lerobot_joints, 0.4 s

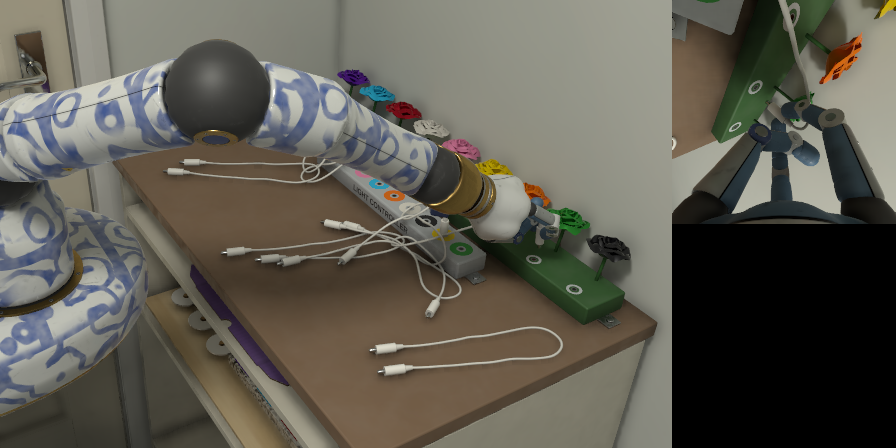R joints 61 60 51 94 35 -9 -87, 714 -240 936, 82 -2 -57, 57 4 82, 17, tips 0 28 103, 11 -1 143, -10 -2 143. Torso joints 540. Base. Camera -67 -922 1585, 45 70 -55, 85 -52 4
{"j1.pos": 61.5, "j2.pos": 60.1, "j3.pos": 50.9, "j4.pos": 93.5, "j5.pos": 34.6, "j6.pos": -9.4, "j7.pos": -86.9, "grip.pos": 12, "thumb_x.pos": 0.0, "thumb_y.pos": 28.3, "thumb_z.pos": 102.6, "index_x.pos": 11.2, "index_y.pos": -1.3, "index_z.pos": 143.1, "middle_x.pos": -10.5, "middle_y.pos": -1.8, "middle_z.pos": 143.0, "t1.pos": 540.2, "forward.pos": 0.0, "left.pos": 0.0, "turn_left.pos": 0.0}

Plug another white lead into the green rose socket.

{"j1.pos": 62.3, "j2.pos": 61.6, "j3.pos": 51.9, "j4.pos": 93.2, "j5.pos": 33.7, "j6.pos": -8.9, "j7.pos": -87.0, "grip.pos": 11, "thumb_x.pos": 0.0, "thumb_y.pos": 28.2, "thumb_z.pos": 101.9, "index_x.pos": -9.5, "index_y.pos": -4.6, "index_z.pos": 131.2, "middle_x.pos": 10.2, "middle_y.pos": -4.4, "middle_z.pos": 131.1, "t1.pos": 540.1, "forward.pos": -0.1, "left.pos": 0.1, "turn_left.pos": 0.0}
